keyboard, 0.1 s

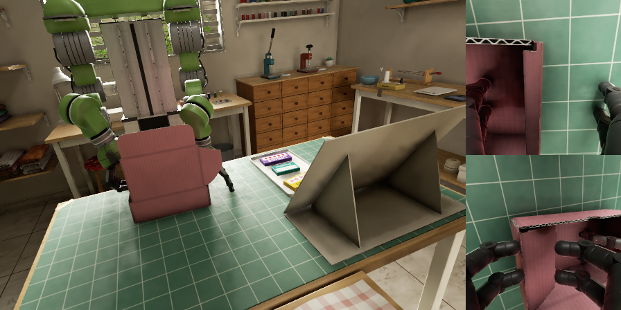R -316 376 688, 35 93 10, 90 -37 25, 35, tips 19 -31 131, 18 20 128, -18 20 128, -18 -30 131. L -121 439 711, -1 100 -1, 96 2 28, 126, tips 19 74 147, 18 -72 147, -18 -75 146, -18 74 146. Base. Camera 453, -4 41 91, 100 9 0

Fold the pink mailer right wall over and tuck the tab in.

R> d1 j1 x2 L> x11
